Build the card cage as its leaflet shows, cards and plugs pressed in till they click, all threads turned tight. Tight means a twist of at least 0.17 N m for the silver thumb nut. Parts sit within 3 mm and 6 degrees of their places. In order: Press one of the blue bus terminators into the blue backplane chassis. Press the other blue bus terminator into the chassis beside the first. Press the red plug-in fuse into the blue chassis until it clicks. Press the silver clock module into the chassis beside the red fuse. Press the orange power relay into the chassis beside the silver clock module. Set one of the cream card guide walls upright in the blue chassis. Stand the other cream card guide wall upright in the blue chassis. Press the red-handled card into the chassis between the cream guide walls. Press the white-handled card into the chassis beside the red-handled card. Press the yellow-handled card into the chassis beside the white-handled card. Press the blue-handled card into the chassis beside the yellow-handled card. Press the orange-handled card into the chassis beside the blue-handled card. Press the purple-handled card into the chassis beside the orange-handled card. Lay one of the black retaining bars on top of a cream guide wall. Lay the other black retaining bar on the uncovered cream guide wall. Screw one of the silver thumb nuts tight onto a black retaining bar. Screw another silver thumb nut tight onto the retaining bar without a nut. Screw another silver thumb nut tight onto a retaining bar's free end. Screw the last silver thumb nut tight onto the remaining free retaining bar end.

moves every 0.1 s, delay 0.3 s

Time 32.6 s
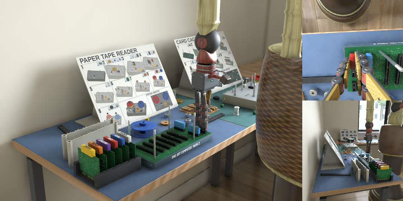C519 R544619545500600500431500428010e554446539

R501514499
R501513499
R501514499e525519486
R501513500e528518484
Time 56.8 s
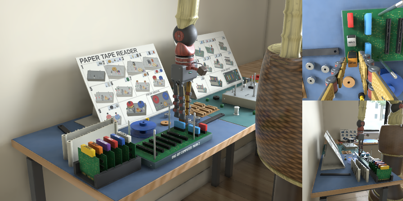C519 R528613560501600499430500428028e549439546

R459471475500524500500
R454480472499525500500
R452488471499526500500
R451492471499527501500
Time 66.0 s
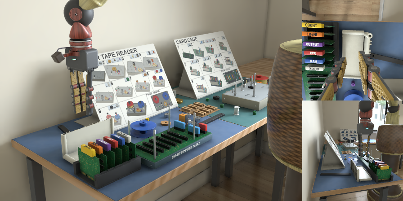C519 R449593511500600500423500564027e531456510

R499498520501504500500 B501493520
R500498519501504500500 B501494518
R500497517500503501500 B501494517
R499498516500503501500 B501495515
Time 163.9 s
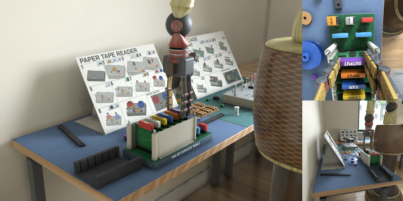C519 R521605535501600500573499431052e546434530

Re493501503
hold
hold
hold
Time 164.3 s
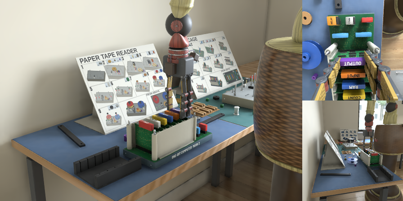C519 R521605535501600500573499431052e545433530

R501496500
R501487501
R503478502
R510473512
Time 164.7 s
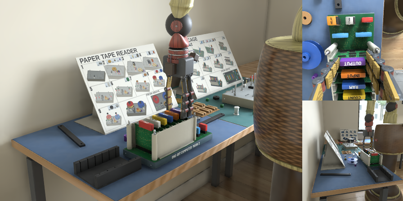C519 R521604535501600500573499431060e545433530

R519476524500500500469
R526488537
R532501544
R534510547500500500500
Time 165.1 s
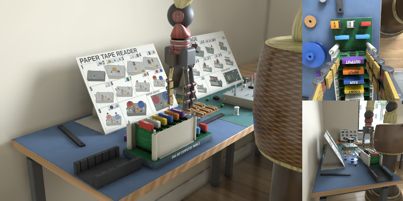C519 R524595540500600500573500432060e553425533

R534513547
R535513547
R535512547
R535510548
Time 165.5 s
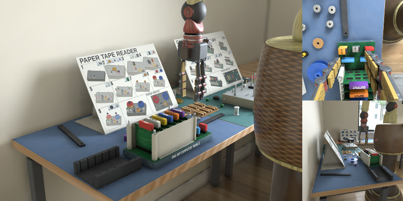C519 R536597557500600499573499432051e558426544

R534510548
R532512544
R528516537
R518520523
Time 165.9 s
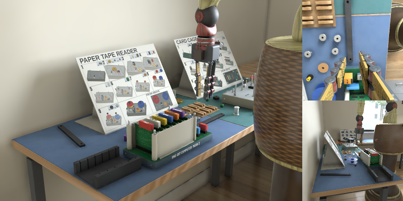C519 R551603579500600499573499432029e568431564

R507522509
R501515500
hold
R501499499
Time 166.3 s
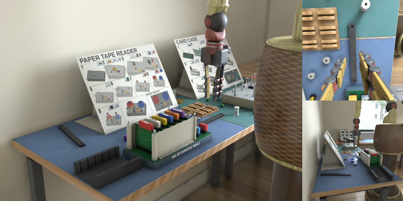C519 R559610589500600498573499432029e572436573

hold
R501500500
R501508500
R501517499
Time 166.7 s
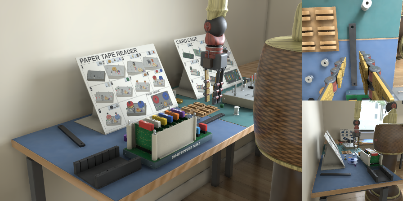C519 R559612589500600499573499432029e571440575

R501526499501500500500
R501529498
R501526499
R502521499
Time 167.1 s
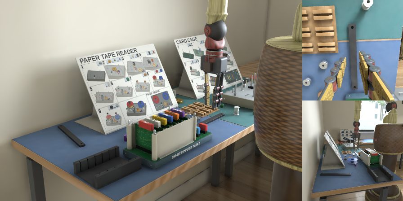C519 R559617589500600499573499432029e570443577

R501516499
R501512499
R500506500
hold
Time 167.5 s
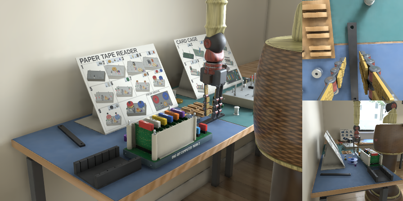C519 R559629589500600500573500432029e565456581

hold
hold
hold
R501499499500500500470
hold
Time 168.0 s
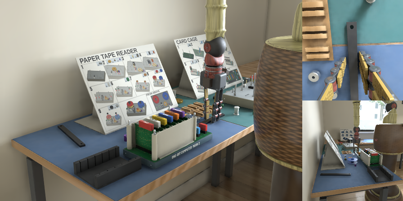C519 R559631589500600500573500432029e565457582

hold
R500498500
hold
hold
hold
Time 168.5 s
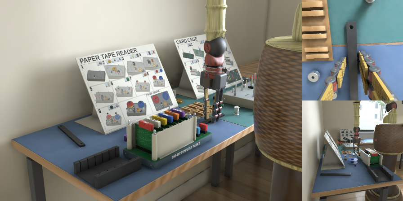C519 R559631589500600500573500432024e564457582

hold
hold
hold
R501497499
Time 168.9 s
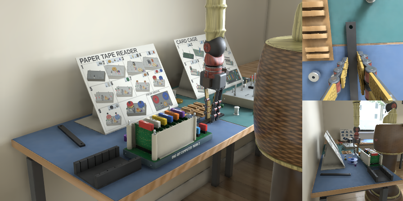C519 R559631589500600500573500432019e564457582

R501487499
R500475499
R498462497
R496455495
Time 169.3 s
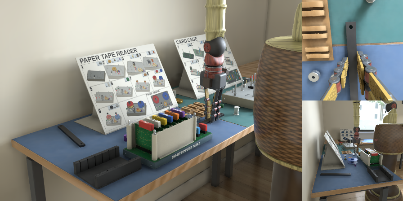C519 R559631589500600500573500432018e564457582

R492456492
R490463489
R488468488
R487473487
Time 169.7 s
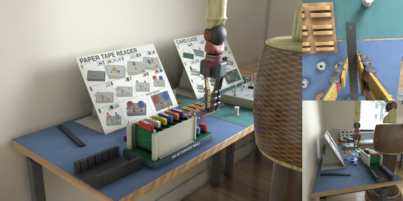C519 R557615587500600501573501432018e567440575

R487478486
R490486488
R494493494
Re479495520
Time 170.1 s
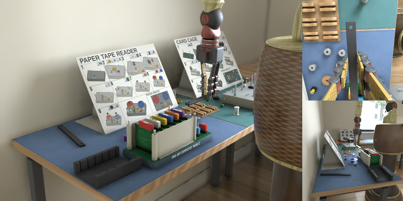C519 R552603582500600501573500432018e567430566

Re480496522
Re481496521
Re481496521
Re480496521
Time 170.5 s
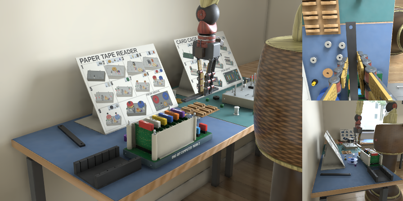C519 R549601580500600500573500432018e567429564

hold
hold
R498491496
R492484491
R483483482
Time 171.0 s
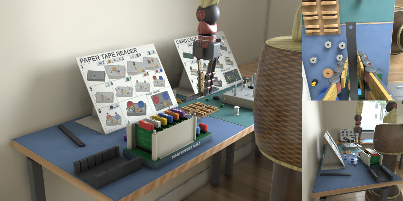C519 R550601580500600500573500432018e567429564

R475487473
R467491467
R463494464
R462497463
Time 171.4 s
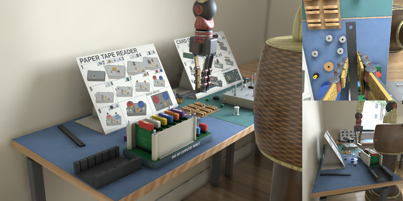C519 R543595573501600501573500432018e565425556

R463499463
R463499463
R463498463
R463495463
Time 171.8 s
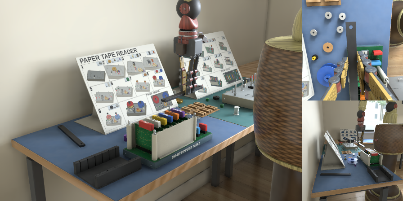C519 R527594559501600501573500432018e556425544

R464494463
R467496466499501501500
R471500471
R483508482
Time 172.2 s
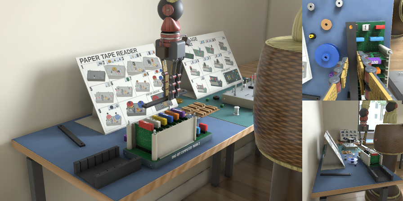C519 R511593543501600501573500432018e549426532

R493513493
R500511500
R501503501
hold
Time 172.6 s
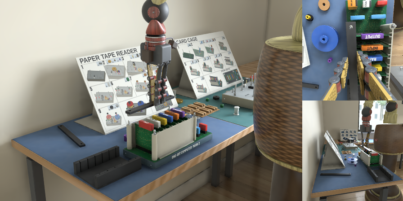C519 R503595535501600501572500431018e545429527

hold
hold
R500503501
R500508502499500501500
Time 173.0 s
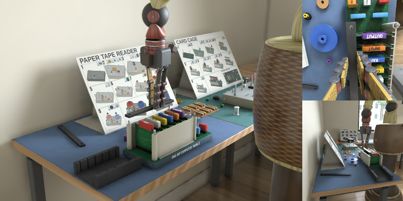C519 R503597535500600501572500431018e543431527

R500510501
R501507501
R501506500
R502507500
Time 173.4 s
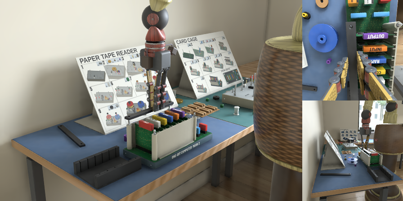C519 R503601535500600500572500431018e542434528

R501507500
R501506500
R501502500
R502501500
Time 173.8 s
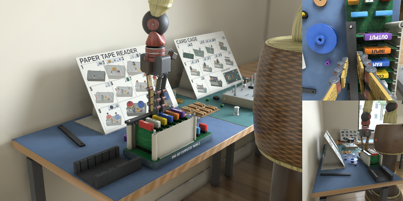C519 R503604535500600500572500431018e540436528

hold
hold
R501495500
R502489500
R501483500
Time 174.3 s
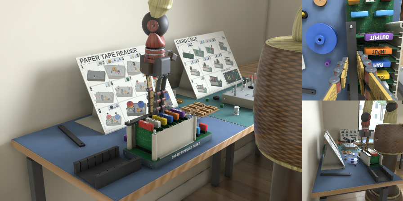C519 R502604535500600500572500431018e540437528

R502481500
R502487500
R501494500
hold
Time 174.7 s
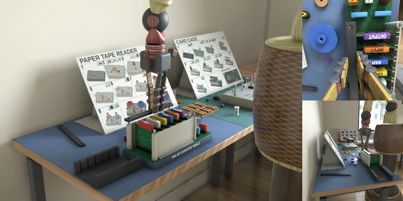C519 R502599535499600500572500431018e543433528

hold
R501502499
R501506499
R501508499
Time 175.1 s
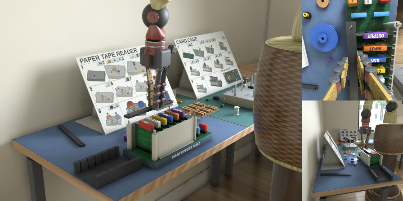C519 R502598535500600500572500431018e543432528

R500506500
R501507500
R501510501
R501514501
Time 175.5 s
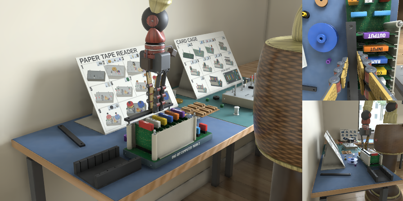C519 R502601535500600500572500431018e541434528

R501516501500500500500
hold
hold
R501515500
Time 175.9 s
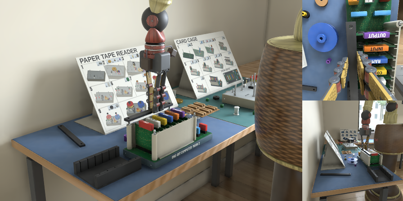C519 R502601535500600500572500431018e541435528

hold
hold
R501509501
R501503501
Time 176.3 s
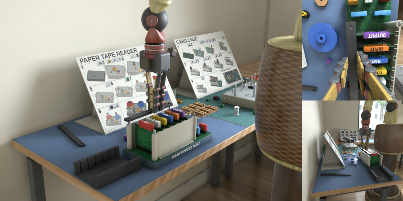C519 R502601535500600500573500431018e541435528

R501496501
R502490500
R505489500
R505492499
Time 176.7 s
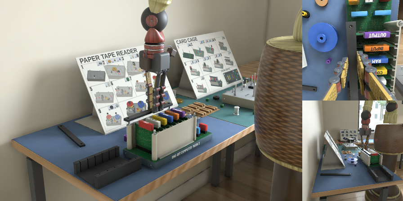C519 R501601535500600500573500431018e541434528

hold
hold
hold
hold
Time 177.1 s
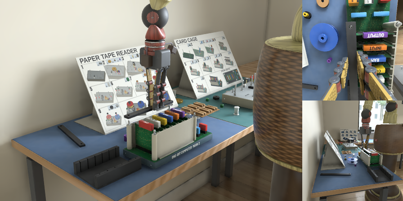C519 R502598535500600500572500431018e543432527

R501502501
R501506500
R501508500500499500500
R500506500
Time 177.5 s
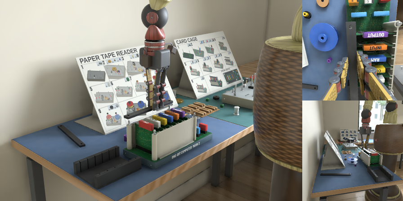C519 R502599535500600500572500431018e543432527

R501507500
R501510500
R501513500
R501516500
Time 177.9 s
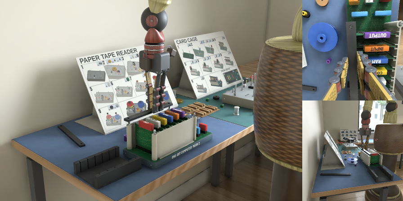C519 R502601535500600500573500432018e541434528

hold
R501515500
hold
hold
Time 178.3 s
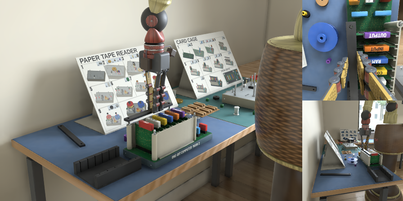C519 R502601535500600500573500432018e540435528

R502509500
R502503500
R502496500
R502490500
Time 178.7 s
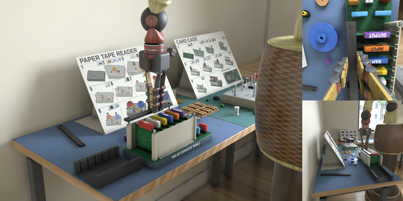C519 R502601535500600500573500432018e541435528

R503489500
hold
hold
R501498500
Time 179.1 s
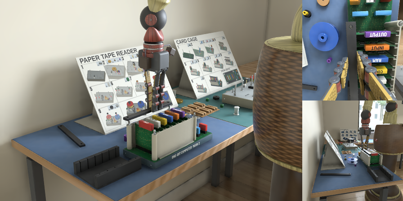C519 R501599535500600500573500432018e543432527

R501499500
R502502501500501500500
R504505501
R503506501
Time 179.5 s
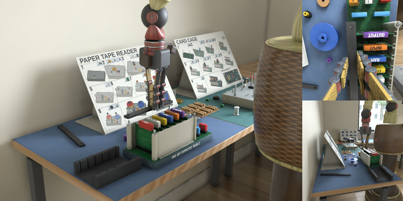C519 R502598535500600500573500432018e543432527

R502505501
R501506500
R501507500
R501507500
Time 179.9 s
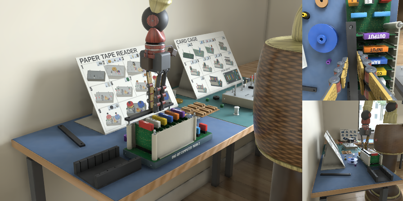C519 R502601535500600500572500431018e541434528

R501505500
hold
R501499500
hold
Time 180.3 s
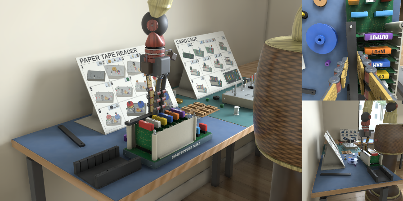C519 R502604535500600500572500431018e540437528

hold
R501499500500500500510
R502499500500500500506
hold
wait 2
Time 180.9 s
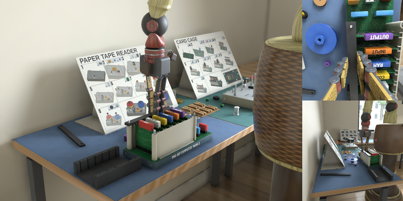C519 R502604535500600500573500431019e540437528

hold
R503498501
hold
R502492501
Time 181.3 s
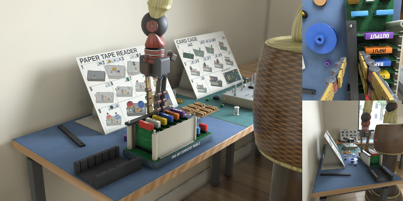C519 R502605535500600500572500431025e540437528

R502482501
R495474503500504500505
R481474504500511501500
R464482506500521500500
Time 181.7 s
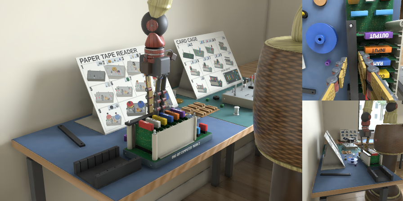C519 R502603535500600500572500431025e540436528

R452495509500531499500
R446504511499537500500
R447509510499539500500
R450509510500540501500
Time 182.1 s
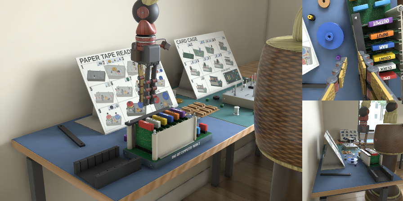C519 R489595538500600500550500413027e540434528

R452509509500541501500
R451508509500541501500
R450506509500541501500
R448505509500540501500
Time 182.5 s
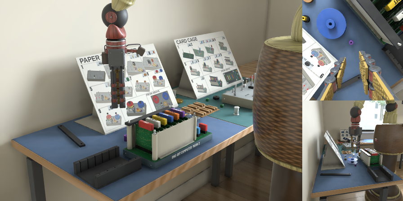C519 R467600542501600500495500400030e530446530

R447504509500540502500
R449507509500537502500
R453511509500532501500
R466516507500523501500
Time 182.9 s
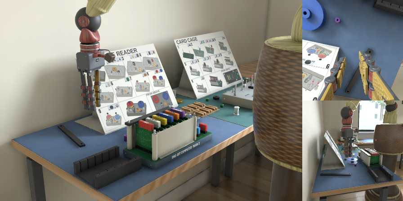C519 R445603546501600499441500420030e521462532

R484519504501511501500
R497516501501503502500
hold
hold
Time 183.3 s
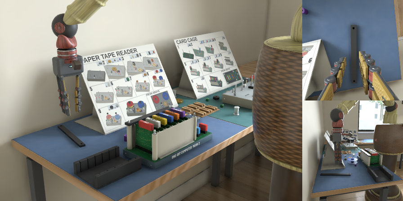C519 R429610549501600500417501444030e515480533

hold
hold
R502509500
R502518499
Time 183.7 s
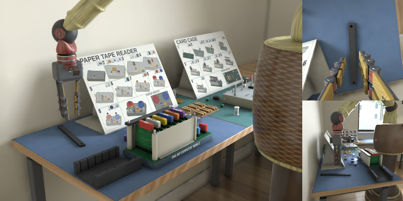C519 R429612549500600500417500444030e515481532

R503528499
R501528499500500500500
R503527499
R502521499
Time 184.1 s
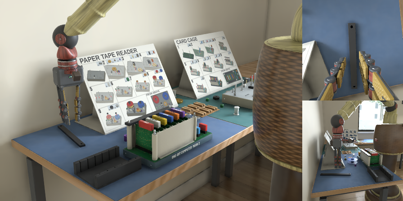C519 R429619548500600500417500444030e514487533

R502515500
R502511500
R502505501
R502501500
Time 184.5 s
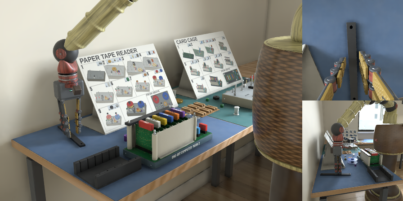C519 R430630548501600500417501444030e513496533

hold
hold
hold
hold
hold
